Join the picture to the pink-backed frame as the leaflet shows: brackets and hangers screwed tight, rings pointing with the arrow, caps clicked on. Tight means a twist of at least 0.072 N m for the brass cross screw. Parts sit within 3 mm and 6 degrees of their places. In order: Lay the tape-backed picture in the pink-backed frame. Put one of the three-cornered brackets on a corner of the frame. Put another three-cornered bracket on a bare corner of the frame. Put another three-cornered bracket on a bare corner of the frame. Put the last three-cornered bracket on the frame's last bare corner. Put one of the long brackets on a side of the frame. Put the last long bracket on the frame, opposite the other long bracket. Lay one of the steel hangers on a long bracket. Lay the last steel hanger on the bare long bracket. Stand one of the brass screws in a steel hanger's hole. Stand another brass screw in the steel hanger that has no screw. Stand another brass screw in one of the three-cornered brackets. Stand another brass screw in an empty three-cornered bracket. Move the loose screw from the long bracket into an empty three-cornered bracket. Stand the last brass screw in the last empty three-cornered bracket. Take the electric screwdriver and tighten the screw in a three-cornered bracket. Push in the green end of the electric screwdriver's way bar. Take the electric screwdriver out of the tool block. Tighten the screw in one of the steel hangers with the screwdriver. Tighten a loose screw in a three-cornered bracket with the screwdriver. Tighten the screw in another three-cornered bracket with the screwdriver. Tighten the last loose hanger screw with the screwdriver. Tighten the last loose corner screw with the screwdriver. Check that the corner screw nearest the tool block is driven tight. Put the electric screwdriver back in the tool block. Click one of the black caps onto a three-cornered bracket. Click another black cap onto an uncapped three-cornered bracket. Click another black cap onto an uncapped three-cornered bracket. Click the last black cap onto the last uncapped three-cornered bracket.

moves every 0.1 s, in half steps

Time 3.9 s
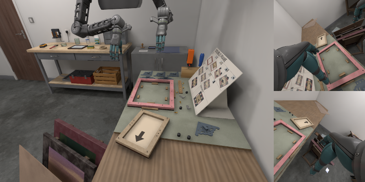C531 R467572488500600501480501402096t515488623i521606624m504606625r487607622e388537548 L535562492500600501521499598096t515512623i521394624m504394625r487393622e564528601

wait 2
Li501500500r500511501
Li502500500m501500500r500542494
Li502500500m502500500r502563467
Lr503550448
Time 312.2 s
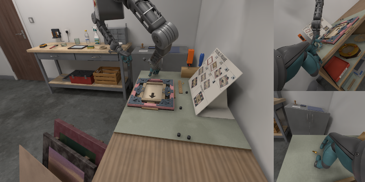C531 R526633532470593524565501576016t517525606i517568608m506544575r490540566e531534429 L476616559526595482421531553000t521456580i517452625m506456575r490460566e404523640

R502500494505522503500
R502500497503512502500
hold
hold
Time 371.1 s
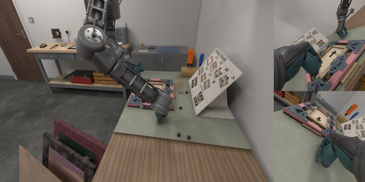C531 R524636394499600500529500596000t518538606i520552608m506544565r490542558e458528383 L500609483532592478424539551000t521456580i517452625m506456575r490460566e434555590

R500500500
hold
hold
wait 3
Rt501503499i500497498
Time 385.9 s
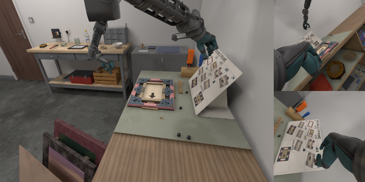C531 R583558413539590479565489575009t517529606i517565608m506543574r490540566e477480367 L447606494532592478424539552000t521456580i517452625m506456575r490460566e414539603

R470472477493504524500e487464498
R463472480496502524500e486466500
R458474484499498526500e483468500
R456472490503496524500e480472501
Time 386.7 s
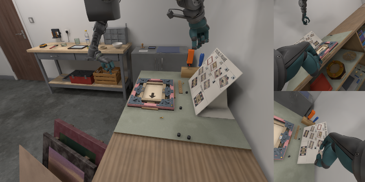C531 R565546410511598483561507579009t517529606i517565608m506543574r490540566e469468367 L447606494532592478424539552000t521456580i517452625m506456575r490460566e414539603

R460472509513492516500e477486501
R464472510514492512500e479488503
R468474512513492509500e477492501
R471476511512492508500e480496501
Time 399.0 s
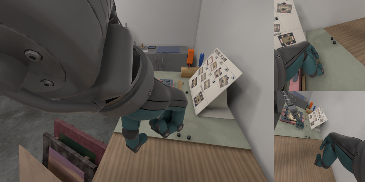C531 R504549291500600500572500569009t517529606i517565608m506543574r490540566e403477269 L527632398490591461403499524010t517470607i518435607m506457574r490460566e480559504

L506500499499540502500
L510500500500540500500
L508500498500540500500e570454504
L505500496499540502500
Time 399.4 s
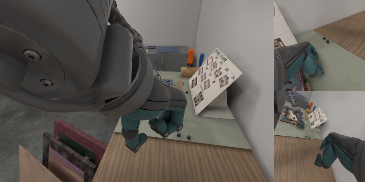C531 R504549290500600500572500569009t517529606i517565608m506543574r490540566e403477269 L528632398479591465414500551010t517470607i518435607m506457574r490460566e492552506

L508500498500540500500
L506500499500540500500
L505498496499540502500
L507498497501538503500
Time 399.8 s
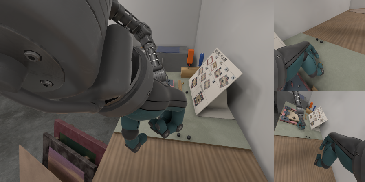C531 R504549291500600500572500569009t517529606i517565608m506543574r490540566e403477269 L529632397470591471431500573010t517470607i518435607m506457574r490460566e508540503

L507500497502536501500
L504500498500534500500
L506500499500532500500
L511500502502530501500
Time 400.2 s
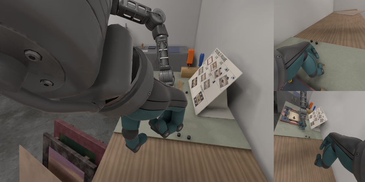C531 R504549291500600500572500569009t517529606i517565608m506543574r490540566e403477269 L530632397464591479451501587010t517470607i518435607m506457574r490460566e527521487

L509500501503532499500e541432393
L504500501502534501500e517470432
L500502500502536501500e504496462
L501502498502538501500e500504471
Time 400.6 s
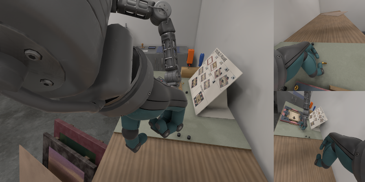C531 R504549291500600500572500569009t517529606i517565608m506543574r490540566e403477269 L531632397460591488473501596010t517470607i518435607m506457574r490460566e532512471

L503502495502540501500
L502504497502540501500
L504502498500534500500
L503504499500528500500e494514484
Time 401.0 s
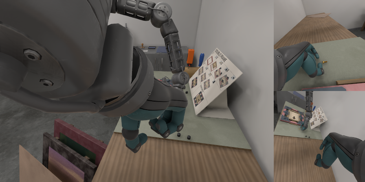C531 R504549290500600500572500569009t517529606i517565608m506543574r490540566e403477269 L532632397458591499499501600010t517470607i518435607m506457574r490460566e532514464

L501502498500518500500
hold
L500500500
hold
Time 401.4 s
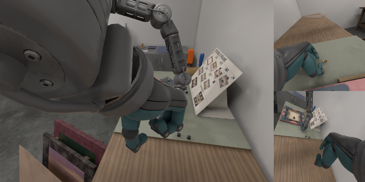C531 R504549291500600500572500569009t517529606i517565608m506543574r490540566e403477269 L532632397458591501505501600010t517470607i518435607m506457574r490460566e531515462

hold
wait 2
L497502501
L493502500e499504509
L490504500e498506513
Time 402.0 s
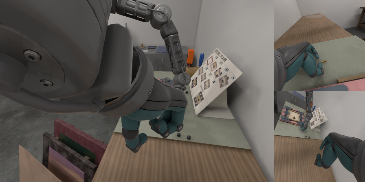C531 R504549290500600500572500569009t517529606i517565608m506543574r490540566e403477269 L531633397458591501505501600010t517470607i518435607m506457574r490460566e531516463

L491504503e498506513
L492504502e498506511
L490502500e499504509
L490504500e498506511
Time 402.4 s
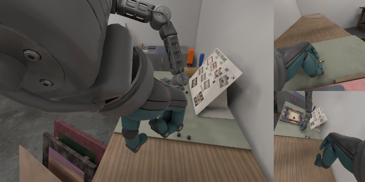C531 R504549290500600500572500569009t517529606i517565608m506543574r490540566e403477269 L529633397458591501505501600010t517470607i518435607m506457574r490460566e531517465

L492504502e497508512
L494506501e496510509
L497508501e496510507
L500508500e496512507
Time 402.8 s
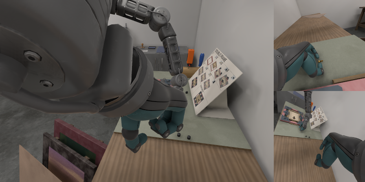C531 R504549290500600500572500569009t517529606i517565608m506543574r490540566e403477269 L528635397458591501505501600010t517470607i518435607m506457574r490460566e530519467

L500508500e496512507
L500508500e496512507
L500508500e495510504
L502508501e495510504
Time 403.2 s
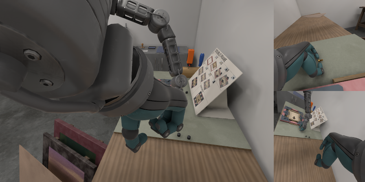C531 R504549291500600500572500569009t517529606i517565608m506543574r490540566e403477269 L528636397458591501505501600009t518470606i518435607m506457574r490460566e529521468

L500500500e501498498
Lt499501500e503494499
hold
hold
hold
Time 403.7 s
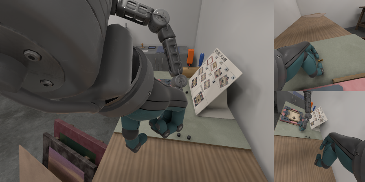C531 R504549291500600500572500569009t517529606i517565608m506543574r490540566e403477269 L528636397458591501505501600010t517471606i518435607m506457574r490460566e529521468

hold
L499500502t500496500i500504500
hold
Lt500496500i500505500
Li501505500
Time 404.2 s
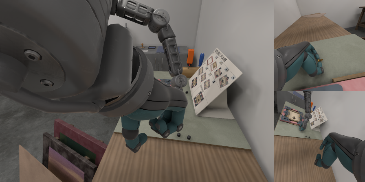C531 R504549291500600500572500569009t517529606i517565608m506543574r490540566e403477269 L528636398458591501505501600004t518467606i518440608m506457574r490460566e529521468

Lt500498500i501505500
Lt500499500i501505500
Lt500503500i500505500
Li500505500
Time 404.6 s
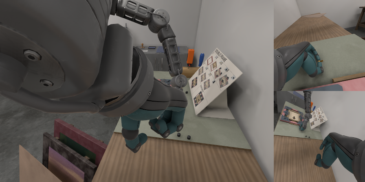C531 R504549290500600500572500569009t517529606i517565608m506543574r490540566e403477269 L528636397458591501505501600001t517467606i519446608m506457574r490460566e529521468

Lt500501500i500500499
Lt500496499i500501499m500500499r500500499
L500502500t500494498i500502498m500500497r500500497
Lt500496499i500502499
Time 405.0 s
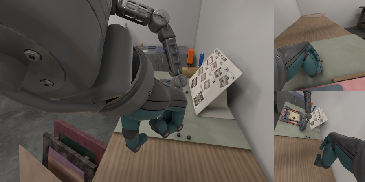C531 R504549291500600500572500569009t517529606i517565608m506543574r490540566e403477269 L528636397458591501505501600000t518465605i519446607m506457572r490460564e529521468

Li500503499m500500497r500500497
Lm500500497r500500497
Lm500500497
L497502501m500500497r500500497
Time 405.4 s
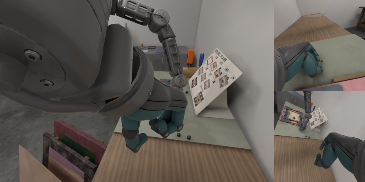C531 R504549291500600500572500569009t517529606i517565608m506543574r490540566e403477269 L528636397458591501505501600000t518465606i519446608m507457569r490460561e529521468

Lt500497499m500500497r500499498
Li501503498m500500497r500499498
Lm500499498
L500502500m500499498r500499498
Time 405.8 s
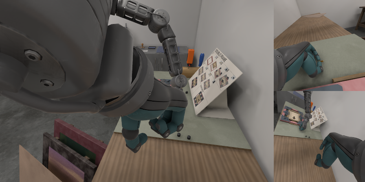C531 R504549291500600500572500569009t517529606i517565608m506543574r490540566e403477269 L528636397458591501505501600000t517465605i519446607m507456565r490459559e529521468

hold
hold
hold
hold
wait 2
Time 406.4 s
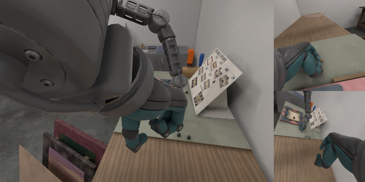C531 R504549291500600500572500569009t517529606i517565608m506543574r490540566e403477269 L528636397458591501505501600000t517465605i519446607m507456564r490458557e529521468

R516506523 L497496501
R531512547501502498500 L499488502501500498500
R539520575502502497500 L503476507501498498500e504484522
R536524590503504495500 L507468514501498496500e504480541
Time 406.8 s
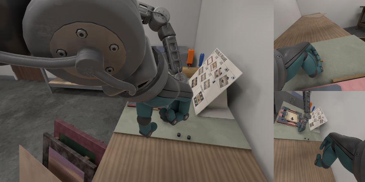C531 R510552301501600501573499568009t517529606i517565608m506543574r490540566e408481267 L528633398459591501504500600000t517465606i519446607m507456564r490458557e530519470

R531530601506506495500 L509460533500496490500e504466561
R523532605507506493500 L517454553500494483500
R517532606506506492500 L524456572500490476500
R515532607506506492500 L523466583500486468500
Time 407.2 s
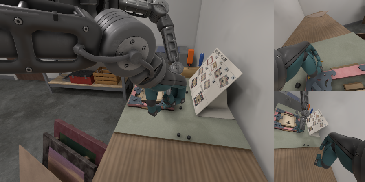C531 R515559323506600505576493565009t517529606i517565608m506543574r490540566e416490264 L532624410473596500498500600000t517465606i519446607m507456564r490458557e531510484

R513532606507508493500 L523474591502486465500
R510534606507508493500 L525480592503486463500
R509534605506506492500 L528484591503486463500
R506536605504506493500 L525488592505486465500
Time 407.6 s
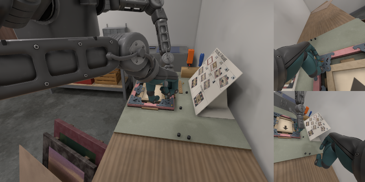C531 R517566345511599509578486561009t517529606i517565608m506543574r490540566e427506264 L539620429499600500487500599000t517465606i519446607m507456564r490458557e526500502

R506534605504508493500 L525490592505486465500
R506536605506508492500 L529492590506486463500
R504536604506506492500 L526496590508486464500e441508576
R502538603506506492500 L527496588508486464500e425524582
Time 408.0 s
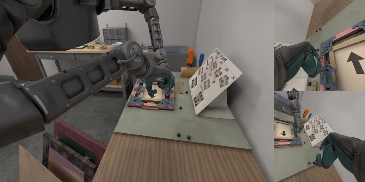C531 R518573368516598512580480556009t517529606i517565608m506543574r490540566e438527271 L546619448525597506477500597000t517465606i519446607m507456564r490458557e515499518

R502538603504506493500e540600566 L526498590509484465500t501498500i500504498e413534581
R499540605504506493500e533598576 L526502593510484463500e410538572
R498540603504508491500e526592583 L529502590512486465500e413538557
R495540603504508491500e514586589 L528502591512486465500t501496499i501504498e428530543
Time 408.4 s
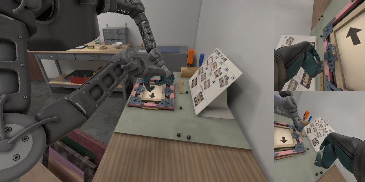C531 R518581389522596514582474551009t517529606i517565608m506543574r490540566e445548287 L552618467547587517467499594000t518466607i519447607m507456564r490458557e498506533

R495540603504506491500 L528504591514484466500
R495542603504506493500 L530506591514486466500
R492546601504506493500 L533508587514486466500t500496498
R488546600504506491500 L528512587515486467500t500497498i500502499m500500502r500500501
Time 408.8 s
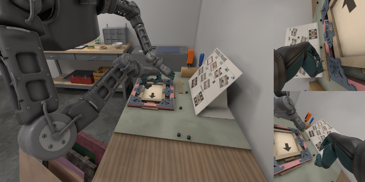C531 R517590411528595516583468547009t517529606i517565608m506543574r490540566e446563307 L559619487564571531457499590000t518466607i519447607m507456564r490458557e490509537

R483548600504506491500e484544591 L525518577512488472500r500500502
R480552597506506492500e483536590 L521524562509492480500m500500503
R475558590504506493500e475530582 L516522540505496489500r500501502
R469560581504506493500e468524575 L508518520503498495500
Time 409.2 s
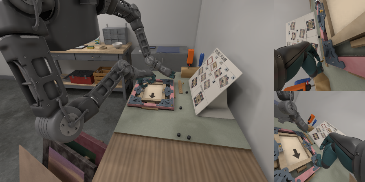C531 R513601431533593517583462542009t517529606i517565608m506543574r490540566e442571325 L564623499570560538453500588000t518466607i519447607m507456567r490459560e490513536

R466556561502504494500 L503510507
R466548540501502496500
R478530519
hold
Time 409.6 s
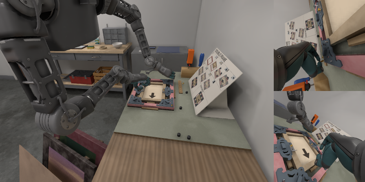C531 R507609438536592518582460540009t517529606i517565608m506543574r490540566e436573334 L564624499570560538452500588000t518466607i519447607m507456567r490459560e491514535

hold
hold
hold
L500502500
L503504499
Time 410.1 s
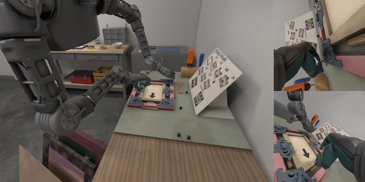C531 R507609438536592518582460540009t517529606i517565608m506543574r490540566e436573334 L564624499570560538452500588000t518466607i519447607m507456567r490459560e491514535

L502506497
L502506497
L501506498
L502506501
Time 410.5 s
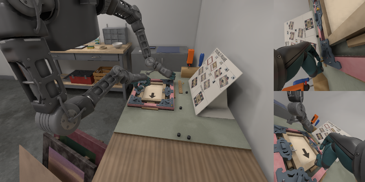C531 R508609438536592518582460540009t517529606i517565608m506543574r490540566e436573334 L564625498570560539452500588000t518466607i519447607m507456567r490459560e492515534

L500504500
hold
L499502497
hold
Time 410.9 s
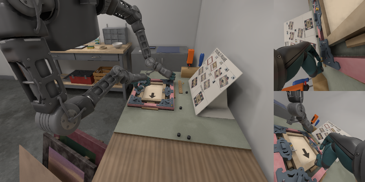C531 R507609438536592518582460540009t517529606i517565608m506543574r490540566e436573334 L564626498570560538452500588000t518466607i519447607m507456567r490459560e492515534

hold
hold
hold
hold
L499502502
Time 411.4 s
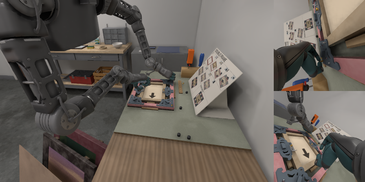C531 R507609438536592518582460540009t517529606i517565608m506543574r490540566e436573334 L564626498570560538452500588000t518466607i519447607m507456567r490459560e492516534

hold
L500502500
L501502498
hold
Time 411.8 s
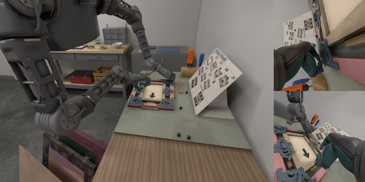C531 R508609438536592518582460540009t517529606i517565608m506543574r490540566e436573334 L564626498570560538452500588000t518466607i519447607m507456567r490459560e492516534

hold
hold
hold
hold
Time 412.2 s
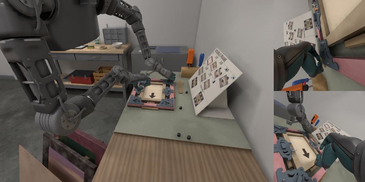C531 R507609438536592518582460540009t517529606i517565608m506543574r490540566e436573334 L564627498570560538452500588000t518466607i519447607m507456567r490459560e492516534

hold
L500502500
hold
L498502499
L498502499
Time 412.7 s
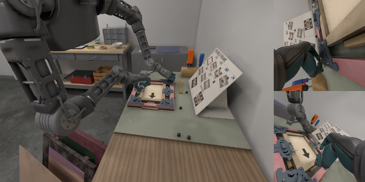C531 R507609438536592518582460540009t517529606i517565608m506543574r490540566e436573334 L564627498570560538452500588000t518466607i519447607m507456567r490459560e493516533

L499502497t499496498i500502500
L499502497
hold
hold
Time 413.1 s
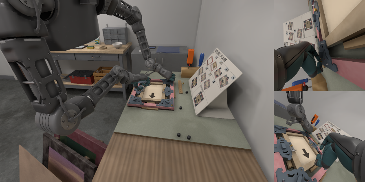C531 R507609438536592518582460540009t517529606i517565608m506543574r490540566e436573334 L564627498570560538452500588000t517465607i519447609m507456567r490459560e493516533

hold
hold
hold
hold
hold
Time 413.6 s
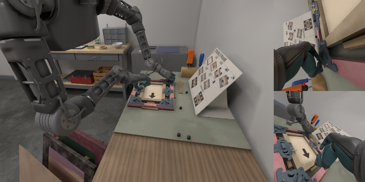C531 R507609438536592518582460540009t517529606i517565608m506543574r490540566e436573334 L564627498570560538452500588000t517465607i519446609m507456567r490459560e493516533

R515482486 Lt500499499i500502499
R527460470501498503500 Lt500500501i500501500
R537444445499498504500 Lt500502500i500498500
R537440428497496505500e533480433 Lt500504501i499495500
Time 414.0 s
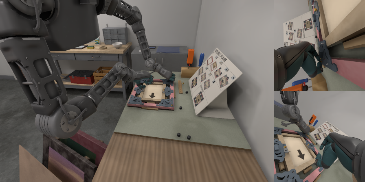C531 R512602432534592518582461541009t517529606i517565608m506543574r490540566e439572329 L564627498570560538452500588000t517466607i519446609m507456567r490459560e493516533

R528444413496494507500e533472419 Lt500506499i499491499m500500502r500500502
R521446405496494507500e527466410 L501498498t500503499i499493499m500501503r500501504
R514450401497494508500 L499488497500498500500t501499499i500497499m500501504r500501504
R512454400497494508500 L499472497499494502500m500501504r500500503
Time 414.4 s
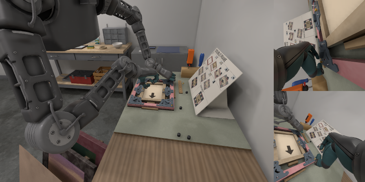C531 R517591413529594517582466545009t517529606i517565608m506543574r490540566e444565311 L564626498570560539452500588007t517470606i518438608m507457571r490460563e492516534

R511456399494494508500 L504458493498486503500r500500502
R509458397494494508500 L507452486496478507500m499500502
R508458396494494508500e500424403 L509452477494470508500r500500501e505478503
R504460394496494507500 L510456471492466509500
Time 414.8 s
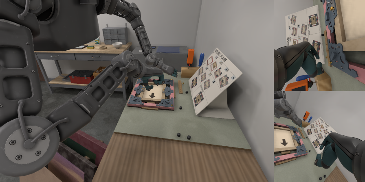C531 R518583392523596515582473550009t517529606i517565608m506543574r490540566e445552291 L565617495561564547440500580005t518468606i518438608m506457574r490460565e491511536

R504460394496492507500 L512462467492464509500
R500462396494492508500 L512466467492464509500
R500462396494494508500 L514466466492464509500
R499464395496494509500 L513468463492464509500
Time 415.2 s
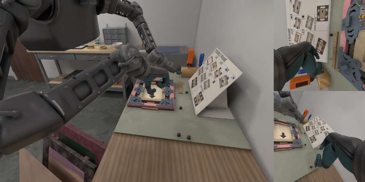C531 R518575370518598512581478555009t517529606i517565608m506543574r490540566e440532274 L567610489544571556421500562005t518468606i518438608m506457574r490460566e495510534

R497466394497494508500 L514470461491462506500
R497464394496494507500 L514472459489462505500
R496466396494494508500 L514472461489464505500e540502469
R493466396494494508500 L516472462489464505500
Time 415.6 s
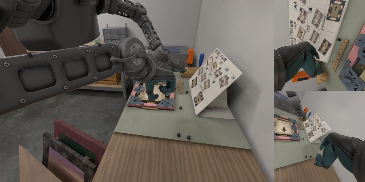C531 R517567347512599509579485559009t517529606i517565608m506543574r490540566e429510265 L568604481525576560408500539005t518468606i518438608m506457574r490460566e502512528

R491466395494494508500 L517474461489464505500
R490468394494494508500 L514476459488464504500
R489468396496492507500 L514476459489464502500
R486468396496492507500 L514478461489464502500
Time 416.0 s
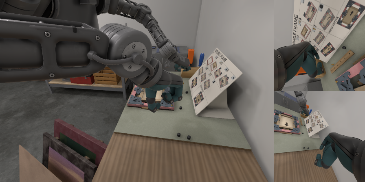C531 R515560325507600506577491563009t517529606i517565608m506543574r490540566e418493264 L571599472507582557401499514005t518468606i518438608m506457574r490460566e510513521

R483468394494494508500 L515480460489464502500
R479470396494494508500 L515480460490466500500
R474472400496494507500 L514480461491470499500
R468474405496494507500 L510484468493478500500
